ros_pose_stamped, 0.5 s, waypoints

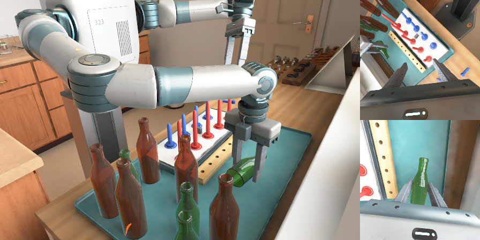R 719 -93 55, 0 0 -100, 98 -17 0, 52. L 521 204 235, 5 -36 -93, -79 56 -26, 88. Base. Camera 909 -606 498, -55 69 -47, 80 60 -5
right_pose: {position: {x: 0.7187, y: -0.0928, z: 0.0553}, orientation: {x: 0.766, y: 0.643, z: -0.002, w: 0.000}}
right_gripper: {position: 0.0523}
left_pose: {position: {x: 0.5209, y: 0.2035, z: 0.2351}, orientation: {x: 0.437, y: -0.881, z: 0.174, w: 0.057}}
left_gripper: {position: 0.0878}
base: {forward: 0.0000, left: 0.0000, turn_left: 0.000}

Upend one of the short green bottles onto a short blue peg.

right_pose: {position: {x: 0.6771, y: -0.0524, z: 0.1392}, orientation: {x: 0.926, y: 0.376, z: -0.003, w: 0.000}}
right_gripper: {position: 0.0423}
left_pose: {position: {x: 0.5222, y: 0.1988, z: 0.2748}, orientation: {x: 0.438, y: -0.860, z: 0.249, w: 0.080}}
